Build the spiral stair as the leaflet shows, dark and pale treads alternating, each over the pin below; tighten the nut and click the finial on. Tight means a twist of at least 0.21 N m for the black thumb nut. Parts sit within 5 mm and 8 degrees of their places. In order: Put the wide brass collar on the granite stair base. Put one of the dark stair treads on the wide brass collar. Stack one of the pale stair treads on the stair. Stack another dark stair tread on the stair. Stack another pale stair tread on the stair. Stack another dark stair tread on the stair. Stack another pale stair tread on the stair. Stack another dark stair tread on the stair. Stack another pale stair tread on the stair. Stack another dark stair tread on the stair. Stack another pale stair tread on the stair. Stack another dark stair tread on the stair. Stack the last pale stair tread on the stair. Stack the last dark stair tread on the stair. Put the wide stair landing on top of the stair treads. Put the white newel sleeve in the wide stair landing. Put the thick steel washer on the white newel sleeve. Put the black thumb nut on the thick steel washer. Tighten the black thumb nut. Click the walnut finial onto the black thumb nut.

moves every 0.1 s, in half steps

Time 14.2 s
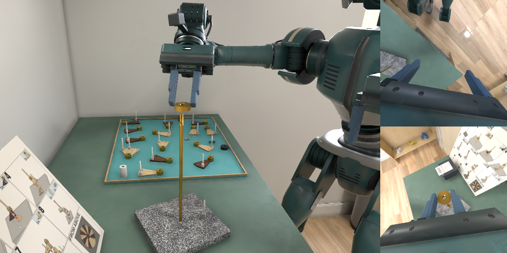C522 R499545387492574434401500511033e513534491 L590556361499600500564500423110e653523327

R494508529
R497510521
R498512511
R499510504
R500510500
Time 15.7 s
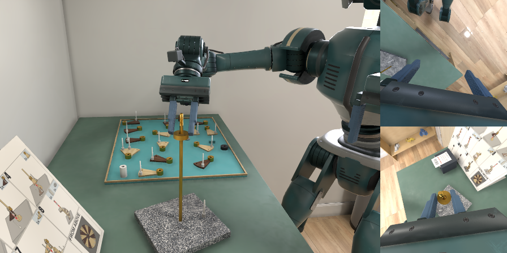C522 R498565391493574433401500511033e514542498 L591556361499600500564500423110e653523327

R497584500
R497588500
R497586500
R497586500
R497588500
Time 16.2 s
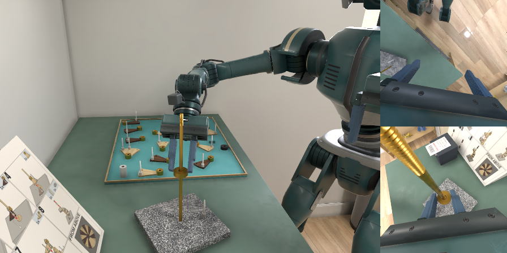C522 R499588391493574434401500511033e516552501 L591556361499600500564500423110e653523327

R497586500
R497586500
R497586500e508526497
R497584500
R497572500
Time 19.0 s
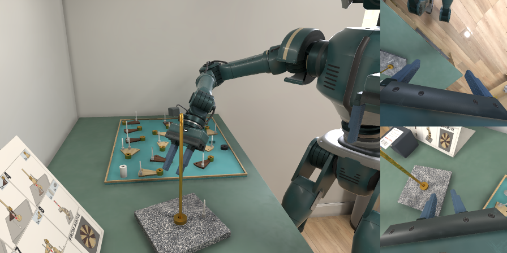C522 R490602419462574445418500557035e523555524 L590556361499600500564501423110e653523327

R449494578500538500500e513474540
R448496576500536500500
R445494577500536500500
R448496579501536498500
R452498580501538498500
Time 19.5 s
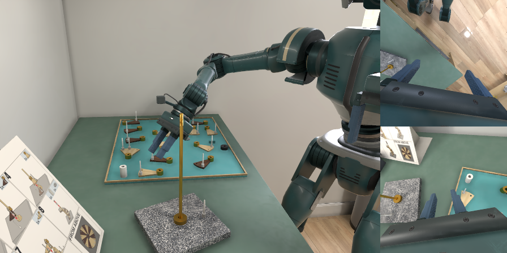C522 R476601441446574461442501582035e527549533 L590556361499600500564500423110e653523327

R456498578502538501500
R459498578502536501500
R463500579500536500500
R468500580500538500500
R472500582500538500500
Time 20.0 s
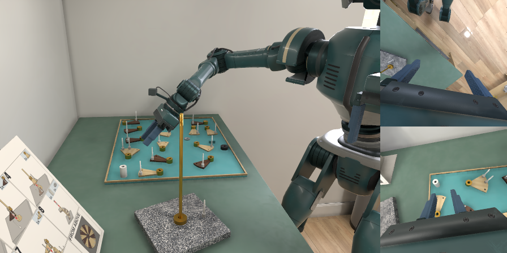C522 R465600463435574483474500597035e530545539 L590556361499600500564500423110e653523327

R475502581500536500500
R476502583500536500500
R479502582500536500500
R482502582500536500500
R485504585502538501500
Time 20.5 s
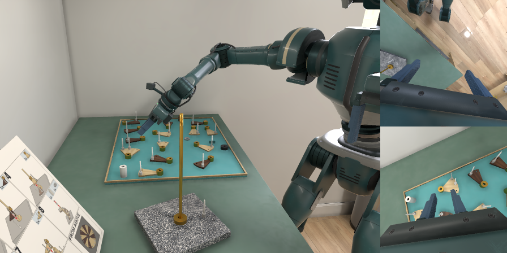C522 R459601485433574505509501600035e534540544 L590556361499600500564500423110e653523327

R489506583501538498500
R489506583501536498500
R492506583500536500500
R494506584500538500500
R495506585500538500500
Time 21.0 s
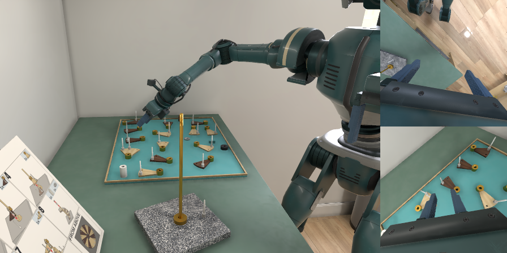C522 R456602509440574529543500590035e536537547 L590556361499600500564500423110e653523327

R496508584500536500500
R498508585501536498500
R499506584501536498500
R500506574500532500500
R500506561500528500500
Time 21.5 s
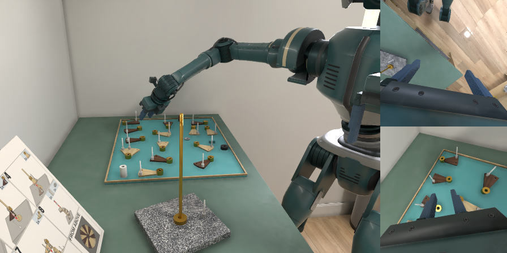C522 R455604531453575547571500571035e537536548 L590556361499600500564500423110e653523327

R500502537502516501500
hold
R500500500500500500500
hold
R497504500
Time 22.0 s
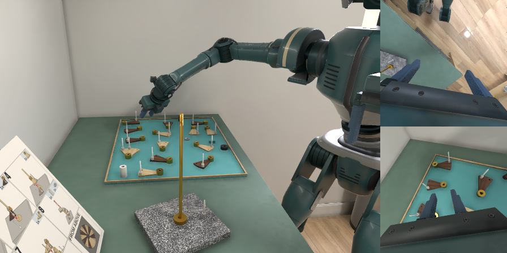C522 R455605536456574550575500566035e537536548 L590556361499600500564500423110e653523327

R487520512
R477540527
R470554535
R467556538
R471548533500498500500
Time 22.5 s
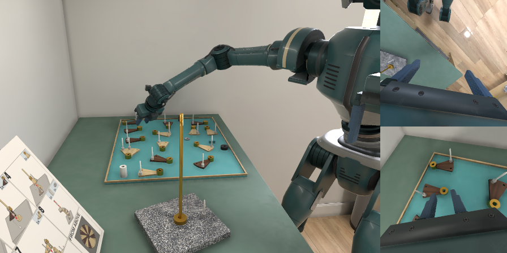C522 R448617544456575550576500566035e534542544 L590556361499600500564500423110e653523327

R478538526
R484528518e489514485
R490518512
R492506506
R499504502
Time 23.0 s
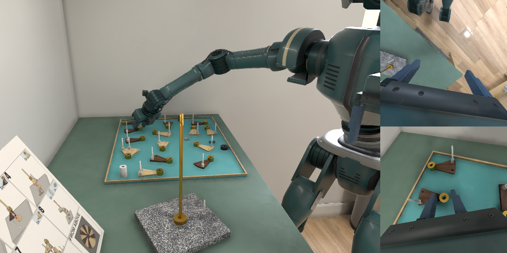C522 R445622548456575550575500566035e532546541 L590556361499600500564500423110e653523327

hold
hold
R500500500500500500465
R500500500
hold
hold
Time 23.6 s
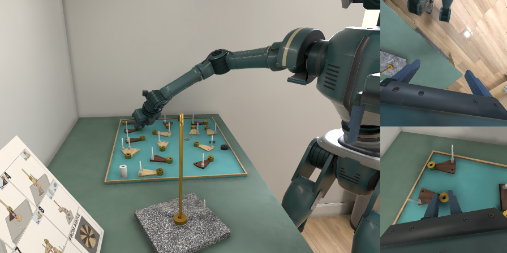C522 R445622548456575550575500566022e532546541 L590556361499600500564500423110e653523327

hold
hold
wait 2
R500468500
R500436497500498500500
R502418483500490500500
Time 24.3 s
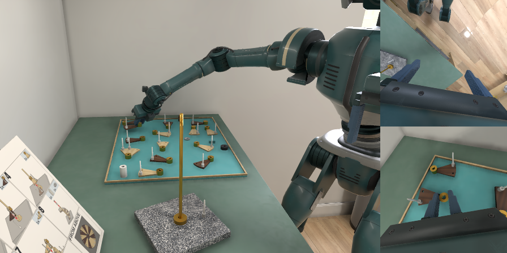C522 R445615547456574550575500567022e533543543 L590556361499600500564500423110e653523327

R503420463500478500500
R502436449500470500500
R502458439500466500500
R504468434500464500500
R504470434500462500500
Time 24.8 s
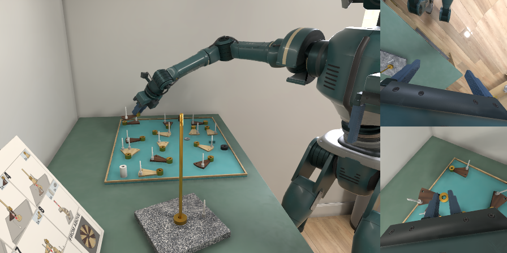C522 R446600533444574536553500585022e538534549 L590556361499600500564500423110e653523327

R504470434500462500500
R505470436500462500500
R504470434500462500500
R504470434499462502500
R505472436497464500500
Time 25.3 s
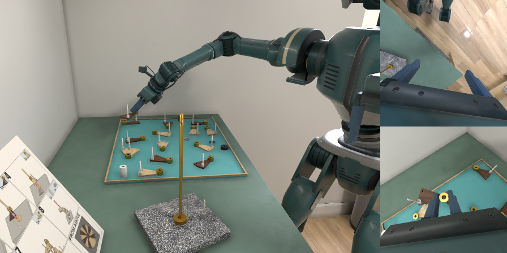C522 R447592515434574513520500598022e540529551 L590556361499600500564500423110e653523327

R505470436500464500500
R505470436500462500500
R506470434500462500500
R508470436500462500500
R509470434500462500500
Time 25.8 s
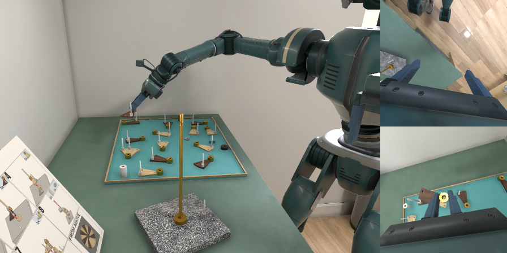C522 R449584497434574490484500599022e541529551 L590556361499600500564500423110e653523327

R511470435500462500500
R514470435500462500500
R516470435498464499500
R519470435498462499500
R521470439500462500500
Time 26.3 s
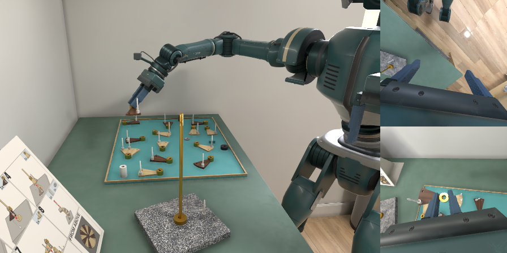C522 R453575479442575467450500587022e539531550 L590556361499600500564500423110e653523327

R524470439500462500500
R525470437500462500500
R527470438500462500500
R529470438499464502500
R534470439499464502500
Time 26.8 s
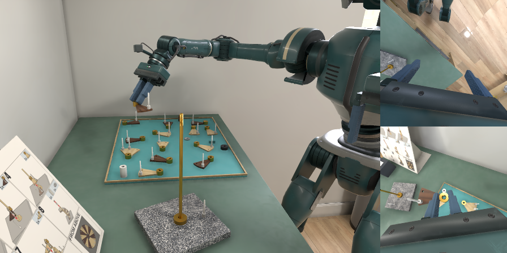C522 R460567462457574449423500564022e534535545 L590556361499600500564500423110e653523327

R537470439500462500500
R537470439500462500500
R537470439500462500500e473512467
R538470440500462500500
R538470440498462499500
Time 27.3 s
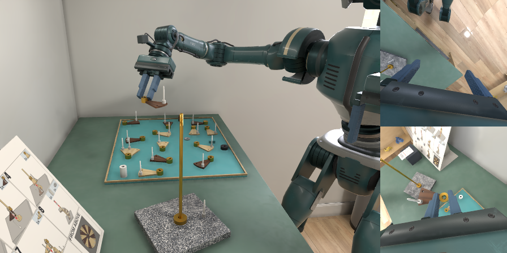C522 R471559446478574437406499533022e527539537 L590556361499600500564500423110e653523327

R538472440498464499500
R541470440500464500500
R541470440500462500500
R538470440500462500500
R538470440500462500500
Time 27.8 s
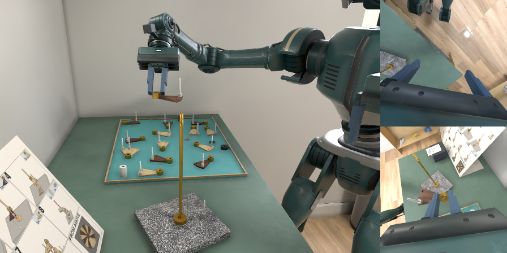C522 R480551431499574433400500501022e519542521 L590556361499600500564500423110e653523327

R539474439500464500500
R538476438500464500500
R536478436500462500500
R536482433500462500500
R536488431500464500500
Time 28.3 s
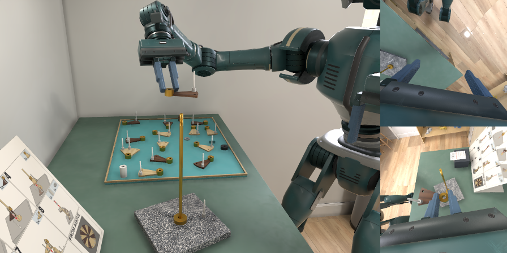C522 R492544412525574438407500462022e514541500 L590556361499600500564500423110e653523327

R536492428499464502500
R534494424499464502500
R531500424500464500500
R527502431500468500500
R523504443500474500500
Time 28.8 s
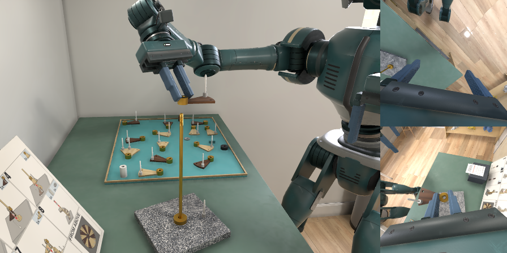C522 R501544392545574450425500433022e515535475 L590556361499600500564500423110e653523327

R513502466500486500500
hold
hold
hold
R492502509
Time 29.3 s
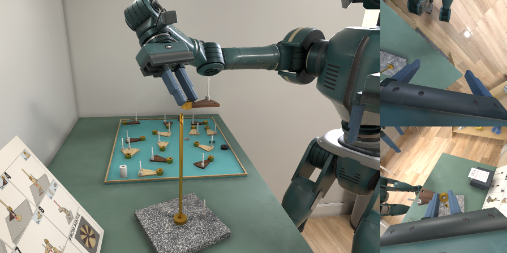C522 R502544388548574453430500429022e516534469 L590556361499600500564500423110e653523327

R486504517
R484508518
R488512514
R493512508
R499508502
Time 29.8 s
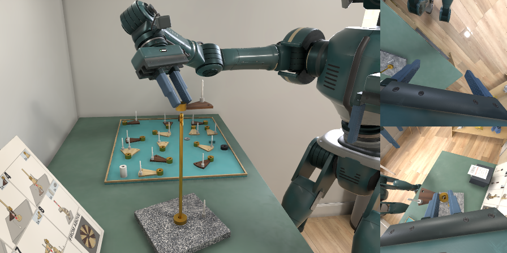C522 R499546391548574453430500429022e515535472 L590556361499600500564500423110e653523327

R500508500
R500510500
R500510500
R500510500
R500514500
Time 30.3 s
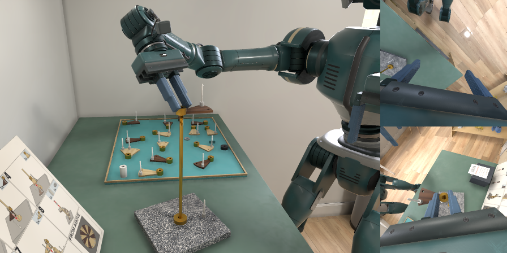C522 R499548391548574453430500429022e515536472 L590556361499600500564500423110e653523327

R499522502
R499528502
R499536502
R499550502
R499564502
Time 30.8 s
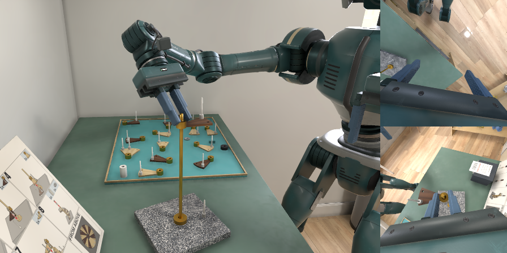C522 R499558391548574453430500429022e515541474 L591556361499600500564500423110e653523327

R499576502
R499582502
R499584502
R499584502
R497584500
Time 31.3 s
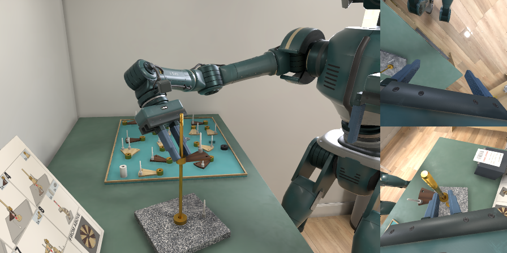C522 R499580391548574453430500429022e517552477 L590556361499600500564500423110e653523327

R497584500
R497582500
R497578500
R499566502
R499552502
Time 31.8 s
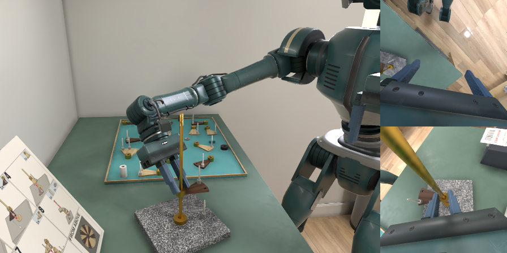C522 R499601391548574453430500429022e520560476 L590556361499600500564500423110e653523327

R497538500
R497528500
R497524500
R499526502
R499532502
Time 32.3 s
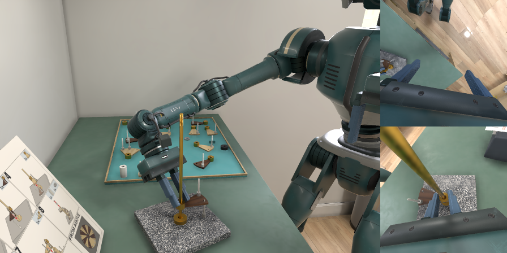C522 R500609391548574453430500429022e521563474 L590556361499600500564500423110e653523327

R497536500
R497532500
R499526502
R499514502
hold
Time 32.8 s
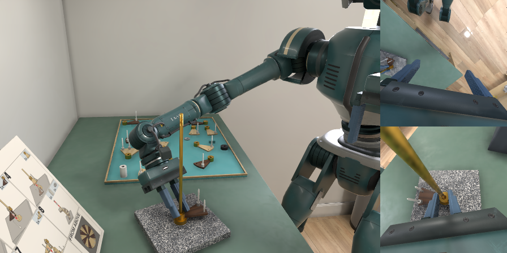C522 R499616391548574453430500429022e523565472 L590556361499600500564500423110e653523327

R497504500
hold
hold
R499504502502500501514
R499504502502500501513
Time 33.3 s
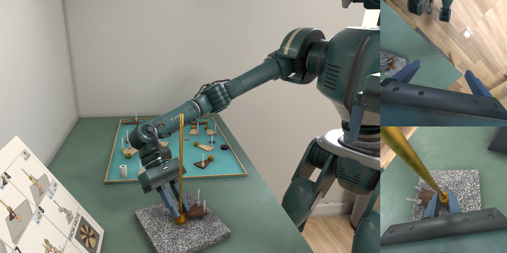C522 R499616391548574453430500429022e523565472 L591556361499600500564500423110e653523327

hold
hold
hold
hold
R485480514500510500500
R470456529500520500500
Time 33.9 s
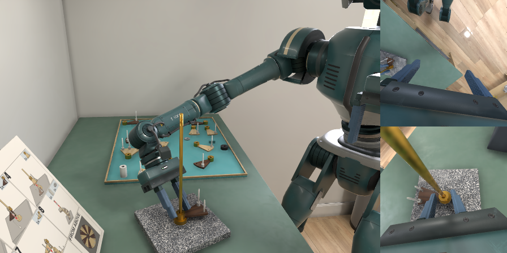C522 R498616392546575452428500431035e522565475 L590556361499600500564501423110e653523327

R460438547500528500500
R459436563502534501500
R462446578505534504500
R467458590507532504500
R476474598510530503500
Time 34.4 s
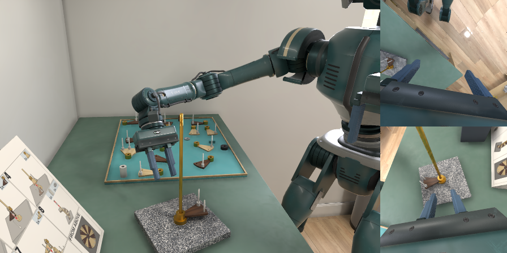C522 R488601411528578443410500456035e519561501 L590556361499600500564501423110e653523327

R484486602512528505500
R488496606513524503500
R490498607513524503500
R488498606513524503500
R490498607514524502500
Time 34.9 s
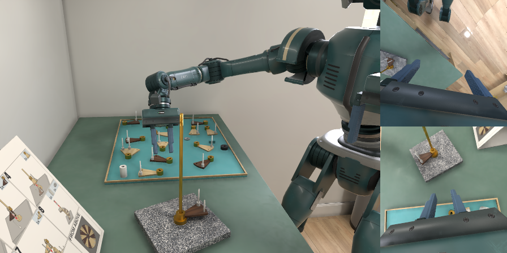C522 R484598440511585448402500479035e524552527 L590556361499600500564501423110e653523327

R490500607511524502500
R490500607507524501500
R490502607506524500500
R488502606503524500500
R489504604501524498500
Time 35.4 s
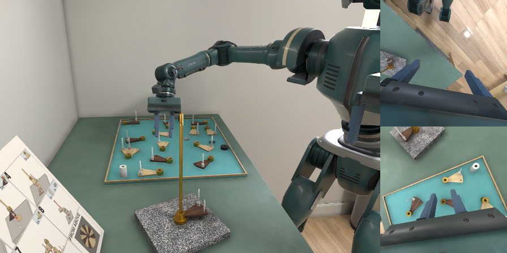C522 R481599470498588453400499503035e535537546 L590556361499600500564501423110e653523327

R491504606498524499500
R491506606497524500500
R489506604496522502500
R489508604493522502500
R489508604492524501500
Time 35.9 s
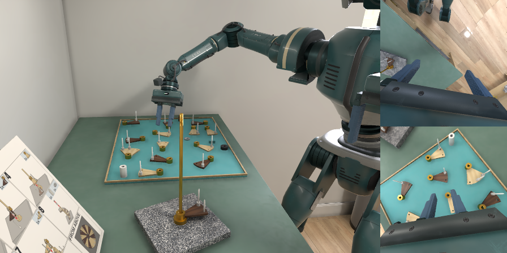C522 R478600499487587451403500525035e546520554 L590556361499600500564500423110e653523327

R489508604490524502500
R488510603490524505500
R488510603489524506500
R489510604488524505500
R491512603488524505500
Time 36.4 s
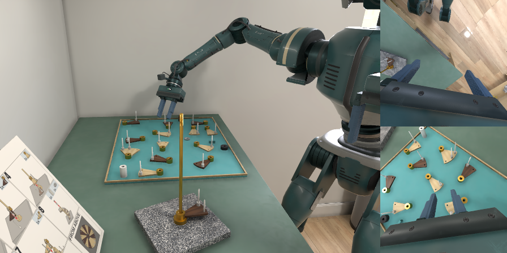C522 R475603527472580447412500547035e553517558 L590556361499600500564501423110e653523327

R491510600488522508500
R491508584491520508500
R492506564493516505500e509522508
R497504534496508502500e506516505
R499502510e497504500
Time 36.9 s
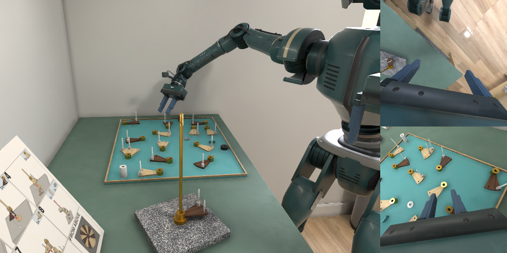C522 R473604548460574446420500560035e555522560 L590556361499600500564500423110e653523327

Re498498499
hold
R497504497
R489520485
R479540472
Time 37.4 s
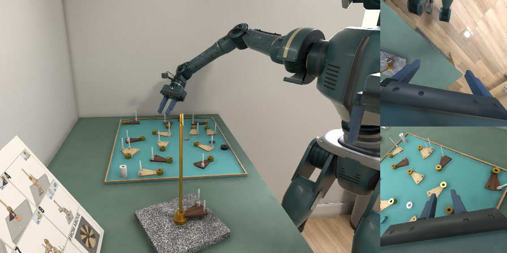C522 R472606546460574446420500560035e554523560 L591556361499600500564500423110e653523327

R472554462500502500500
R471558460
R475548465
R478536473
R484528481
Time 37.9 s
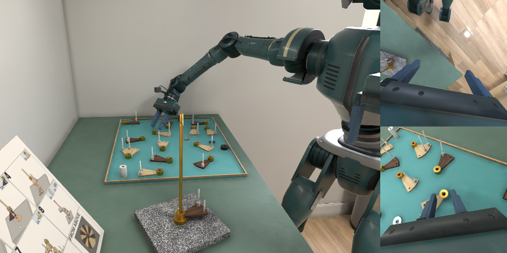C522 R465620537460574447421501561035e544531554 L590556361499600500564500423110e653523327

R490520487
R495510493
hold
hold
R500500500500500500465
